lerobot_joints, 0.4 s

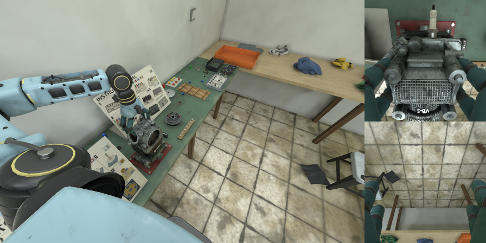R joints -13 91 31 128 90 -88 -51, 420 -339 1138, 34 0 -94, 0 100 0, 112, tips 19 -66 131, 19 66 131, -19 66 131, -19 -66 131. L joints 62 101 -68 126 93 -82 -155, 339 396 1018, 0 -5 -100, 100 0 0, 81, tips 19 48 133, 19 -49 133, -19 -44 131, -19 42 131. Torso joints 768. Base. Head 31 49. Camera 121 43 1465, 56 34 -75, 52 -85 0
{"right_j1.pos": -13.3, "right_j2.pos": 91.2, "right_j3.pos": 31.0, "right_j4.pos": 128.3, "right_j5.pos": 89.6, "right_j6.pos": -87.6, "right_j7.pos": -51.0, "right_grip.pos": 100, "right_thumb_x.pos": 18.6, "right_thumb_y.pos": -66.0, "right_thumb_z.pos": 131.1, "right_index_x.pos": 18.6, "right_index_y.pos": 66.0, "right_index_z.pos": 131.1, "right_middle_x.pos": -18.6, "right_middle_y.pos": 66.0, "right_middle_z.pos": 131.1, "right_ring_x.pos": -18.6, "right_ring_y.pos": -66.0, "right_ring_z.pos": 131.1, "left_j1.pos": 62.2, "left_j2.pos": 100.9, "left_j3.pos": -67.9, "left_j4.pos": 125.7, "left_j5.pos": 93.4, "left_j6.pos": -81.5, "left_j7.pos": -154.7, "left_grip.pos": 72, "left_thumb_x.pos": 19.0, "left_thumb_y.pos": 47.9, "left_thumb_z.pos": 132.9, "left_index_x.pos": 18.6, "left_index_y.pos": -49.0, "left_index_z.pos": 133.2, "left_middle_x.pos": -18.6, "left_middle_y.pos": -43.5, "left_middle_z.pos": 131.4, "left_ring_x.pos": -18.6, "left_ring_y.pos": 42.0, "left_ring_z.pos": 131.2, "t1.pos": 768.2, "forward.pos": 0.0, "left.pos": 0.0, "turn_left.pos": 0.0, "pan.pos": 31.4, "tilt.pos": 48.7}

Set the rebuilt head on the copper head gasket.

{"right_j1.pos": -13.4, "right_j2.pos": 91.3, "right_j3.pos": 31.0, "right_j4.pos": 128.2, "right_j5.pos": 89.6, "right_j6.pos": -87.4, "right_j7.pos": -51.0, "right_grip.pos": 100, "right_thumb_x.pos": 18.6, "right_thumb_y.pos": -65.8, "right_thumb_z.pos": 131.2, "right_index_x.pos": 18.6, "right_index_y.pos": 65.7, "right_index_z.pos": 131.2, "right_middle_x.pos": -18.6, "right_middle_y.pos": 65.7, "right_middle_z.pos": 131.2, "right_ring_x.pos": -18.6, "right_ring_y.pos": -65.7, "right_ring_z.pos": 131.2, "left_j1.pos": 61.8, "left_j2.pos": 100.7, "left_j3.pos": -68.2, "left_j4.pos": 125.3, "left_j5.pos": 93.6, "left_j6.pos": -80.7, "left_j7.pos": -155.0, "left_grip.pos": 59, "left_thumb_x.pos": 18.7, "left_thumb_y.pos": 10.5, "left_thumb_z.pos": 127.8, "left_index_x.pos": 18.6, "left_index_y.pos": 11.9, "left_index_z.pos": 116.2, "left_middle_x.pos": -17.6, "left_middle_y.pos": 16.3, "left_middle_z.pos": 107.4, "left_ring_x.pos": -17.6, "left_ring_y.pos": -17.0, "left_ring_z.pos": 105.1, "t1.pos": 768.4, "forward.pos": 0.0, "left.pos": 0.0, "turn_left.pos": 0.0, "pan.pos": 31.4, "tilt.pos": 48.7}
